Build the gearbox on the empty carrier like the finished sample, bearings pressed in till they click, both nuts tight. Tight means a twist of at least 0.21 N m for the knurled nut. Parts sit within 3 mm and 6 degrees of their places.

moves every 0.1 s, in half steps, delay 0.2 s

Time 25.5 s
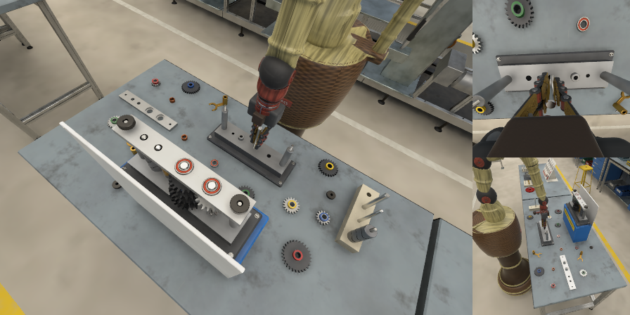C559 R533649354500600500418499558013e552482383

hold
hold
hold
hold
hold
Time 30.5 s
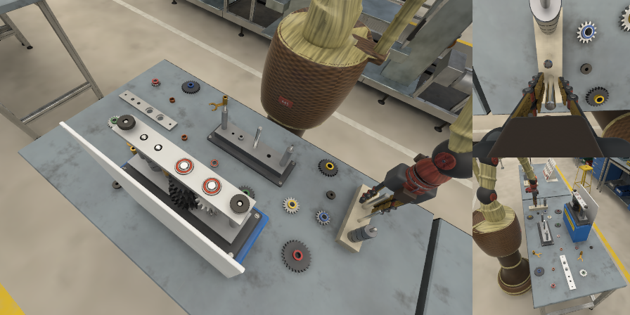C559 R622653302500600500418500558032e607495357

hold
hold
hold
hold
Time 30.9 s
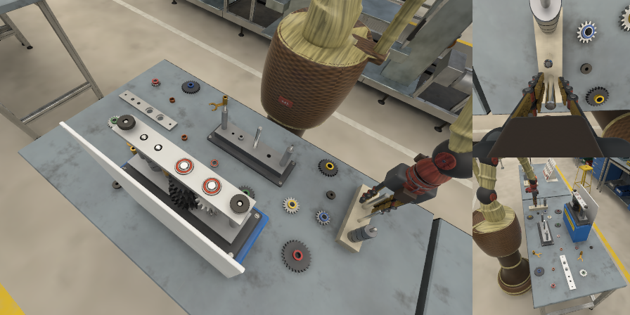C559 R622653302500600500418500558032e607495357

hold
hold
hold
hold
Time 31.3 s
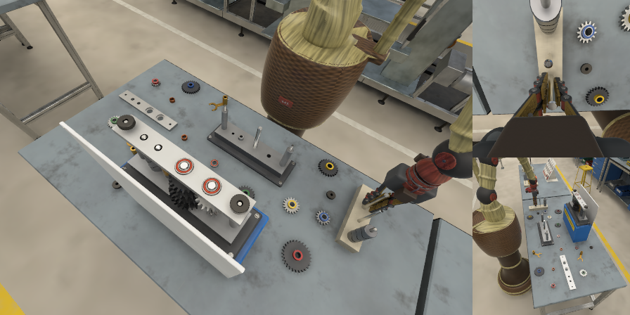C559 R622653302500600500418500558014e607495357

hold
hold
R499470501
R496442504
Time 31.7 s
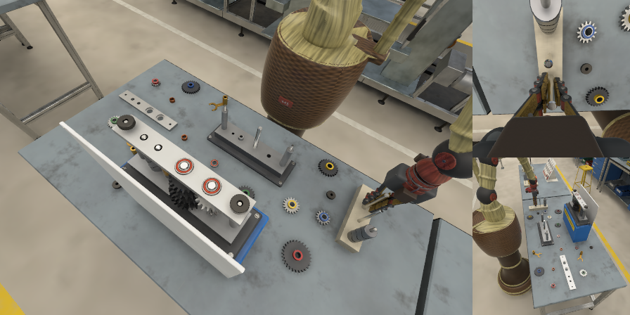C559 R622653302500600500418500558013e607495357

R487416515
R472412531
R449432551
R431458567
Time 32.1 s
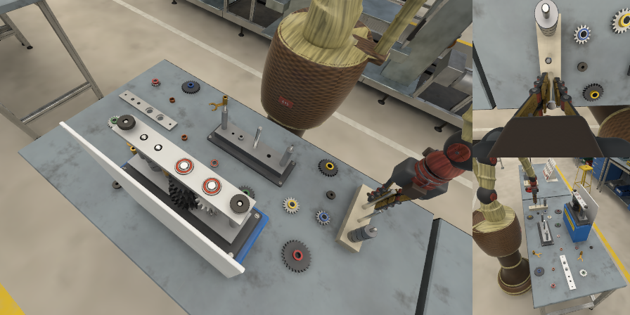C559 R621644302500600500418500558013e605488362

R423482576
R423490576
R423498579
R422500578
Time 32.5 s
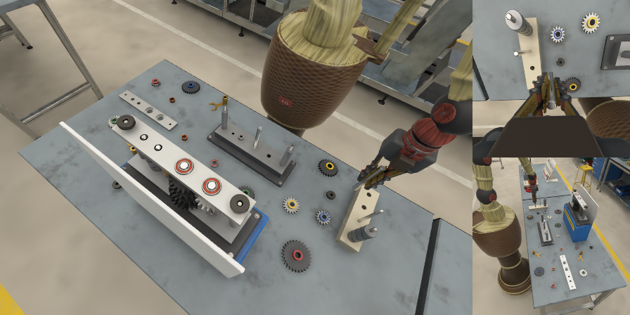C559 R607634315501600499418501558013e597477373

R420500579
R419500578
R416500572
R411500565
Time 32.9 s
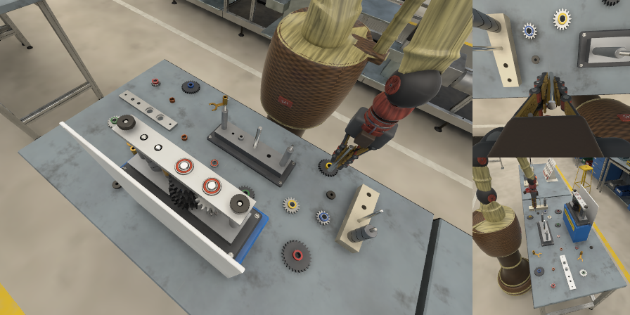C559 R591634331501600500418501558013e589473380

R407500559
R402502552
R402502540
R404502529
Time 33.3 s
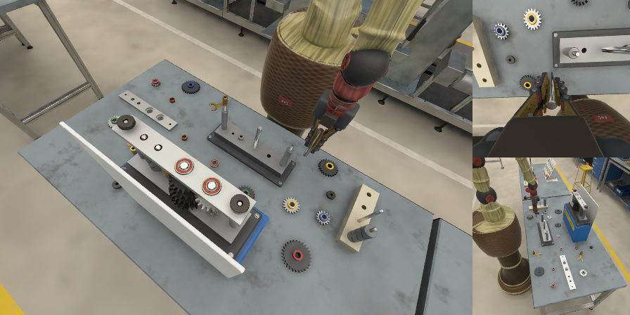C559 R572635344501600500418501558013e578470387

R422500518
R444498509
R472498504
R490496502
